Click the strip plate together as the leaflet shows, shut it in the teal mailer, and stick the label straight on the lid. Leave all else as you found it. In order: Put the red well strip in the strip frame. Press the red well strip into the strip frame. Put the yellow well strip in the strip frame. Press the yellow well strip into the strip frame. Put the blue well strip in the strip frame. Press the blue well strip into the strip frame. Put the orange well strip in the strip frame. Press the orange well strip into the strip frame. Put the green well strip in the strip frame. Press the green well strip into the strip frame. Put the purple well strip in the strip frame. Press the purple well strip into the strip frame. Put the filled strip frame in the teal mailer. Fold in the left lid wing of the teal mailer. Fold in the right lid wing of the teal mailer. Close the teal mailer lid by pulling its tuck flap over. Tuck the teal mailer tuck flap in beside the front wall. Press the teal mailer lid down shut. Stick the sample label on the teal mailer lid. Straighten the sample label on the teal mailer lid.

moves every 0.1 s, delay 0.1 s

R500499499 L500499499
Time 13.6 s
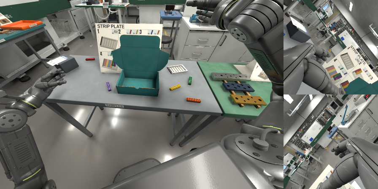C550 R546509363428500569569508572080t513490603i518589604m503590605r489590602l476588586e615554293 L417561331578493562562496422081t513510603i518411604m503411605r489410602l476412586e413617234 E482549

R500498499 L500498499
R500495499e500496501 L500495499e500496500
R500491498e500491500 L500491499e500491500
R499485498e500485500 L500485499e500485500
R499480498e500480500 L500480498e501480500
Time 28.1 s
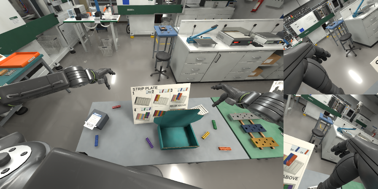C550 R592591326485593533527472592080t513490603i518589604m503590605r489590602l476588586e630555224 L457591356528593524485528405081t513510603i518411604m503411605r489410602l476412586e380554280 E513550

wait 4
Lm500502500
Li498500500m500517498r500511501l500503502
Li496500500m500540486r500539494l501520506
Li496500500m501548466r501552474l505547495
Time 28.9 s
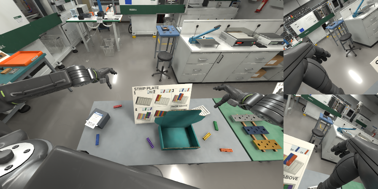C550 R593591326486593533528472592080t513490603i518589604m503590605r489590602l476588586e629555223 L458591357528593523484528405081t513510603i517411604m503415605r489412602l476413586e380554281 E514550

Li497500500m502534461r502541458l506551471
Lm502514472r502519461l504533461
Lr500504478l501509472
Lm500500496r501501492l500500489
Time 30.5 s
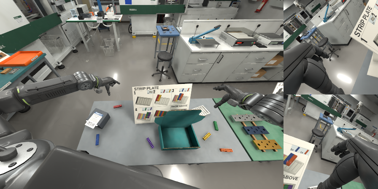C550 R593591326486593533528472592080t513490603i518589604m503590605r489590602l476588586e629555223 L455613359519598511443520421061t513511603i513411604m505463562r492466555l482468550e382559284 E514550

L494543504502525510500
L494543504503525510500
L494544504503524510500
L494544503504524509500
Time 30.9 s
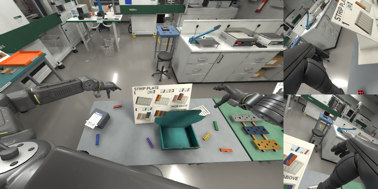C550 R593591325486593533528472592080t513490603i518589604m503590605r489590602l476588586e629555223 L453626361511599508422514439061t513511603i513411604m505463562r492466555l482468550e385563288 E514550

L493544503504524509500
L493544503505524509500
L493544503505524509500e519522515
L494541502505523509500
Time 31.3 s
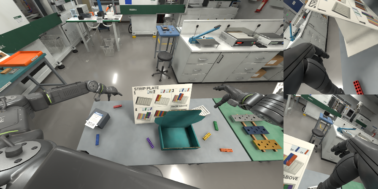C551 R592591325486593533528472592080t513490603i518589604m503590605r489590602l476588586e629555223 L451640362504599510408508461061t513511603i513411604m505463562r492466555l482468550e390570292 E514550

L495535502504520508500
L496524501503514506500
L497514500
hold
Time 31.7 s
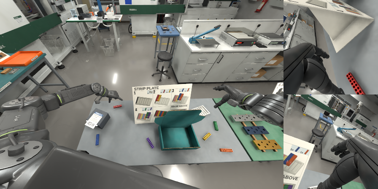C551 R592591325486593533528472592080t513490603i518589604m503590605r489590602l476588586e629555223 L449652363499599514402501482061t513511603i513411604m505463562r492466555l482468550e395576296 E514550

hold
hold
hold
L499509501501499500500
L498519503501497500500
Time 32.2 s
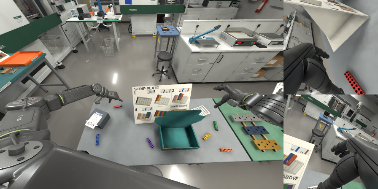C551 R592591325486593533528472592080t513490603i518589604m503590605r489590602l476588586e629555223 L448653363497599515401500485061t513511603i513411604m505463562r492466555l482468550e396577297 E514550

L497533505500495500500
L496542506500494500500
L496544506500494500500
L497540505
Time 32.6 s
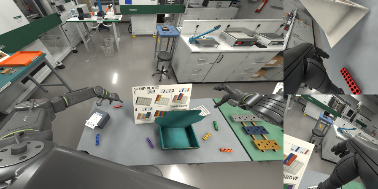C550 R592591325486593533528472592080t513490603i518589604m503590605r489590602l476588586e629555223 L448661365497599515402500481061t513511603i513411604m505463562r492466555l482468550e399582297 E514550

L498532503501497500500
L499523502
L499514500
L499507500
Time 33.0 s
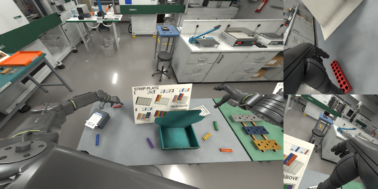C551 R592591325486593533528472592080t513490603i518589604m503590605r489590602l476588586e629555223 L447673366497599515403500477061t513511603i513411604m505463562r492466555l482468550e405589298 E514550

hold
hold
hold
hold
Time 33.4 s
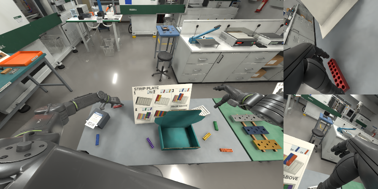C551 R592591325486593533528472592080t513490603i518589604m503590605r489590602l476588586e629555223 L447675367497599515403500477061t513511603i513411604m505463562r492466555l482468550e406590298 E514550

L500500499
L500502499
L500504499
L500505499
L499505499
L499506499
